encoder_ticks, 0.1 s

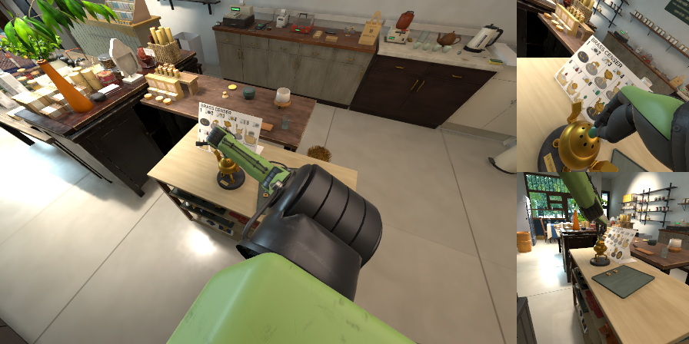R joints 18 32 80 -77 55, 538 -472 232, 2 -1 -100, 51 -86 2, 0, tips 15 37 125, 24 49 125, 6 53 126, -10 40 63. Torso joints 920. Base. Head -58 54. Camera 86 -61 866, 31 -50 -81, -85 -53 0
2257,2409,2963,1170,2674,0,15,37,125,24,49,125,6,53,126,-10,40,63,920,0,0,2048,1388,2662

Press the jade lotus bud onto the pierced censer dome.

2259,2403,2936,1192,2665,0,16,46,122,23,47,124,6,48,124,-10,40,63,920,0,0,2048,1390,2662
